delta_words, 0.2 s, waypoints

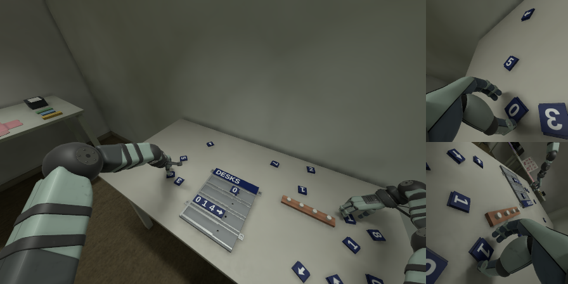R 562 609 293, 0 100 1, -98 -1 18, 47, tips 13 9 105, 20 69 105, 5 69 105, -8 34 55. L -228 593 521, 0 100 -1, 19 -1 -98, 47, tips 12 -9 105, 20 -69 105, 5 -69 106, -8 -34 55. Base. Camera 641, 0 62 78, 100 0 0

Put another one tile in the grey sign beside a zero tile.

R right 1 down 16 away 1 tipaway 0 open 1t500500500i500500500m500500500r500500500 L right 0 open 1t500500500i500500500m500500500r500500500 B500500500
